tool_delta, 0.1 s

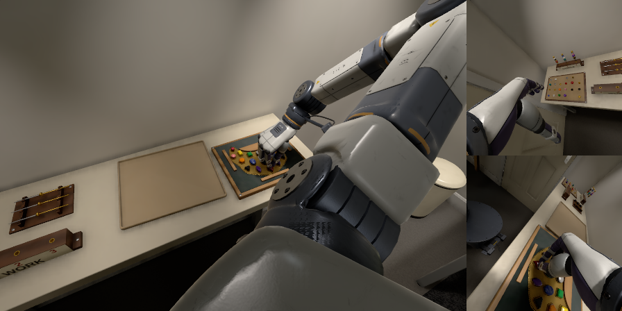R 118 518 466, 0 100 0, -90 0 -43, 0, tips 15 42 125, 16 53 126, 7 44 74, -10 41 65, -21 39 59. L -579 190 -38, 0 100 0, 86 0 -51, 96, tips 15 12 123, 21 -106 124, 4 -106 125, -13 -107 122, -28 -104 102. Head -59 46. Camera 568, 0 72 70, 100 0 0

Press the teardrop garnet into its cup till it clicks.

R500500514500500500501t501508497i501493497m500500497r500500497l501500498 E501500
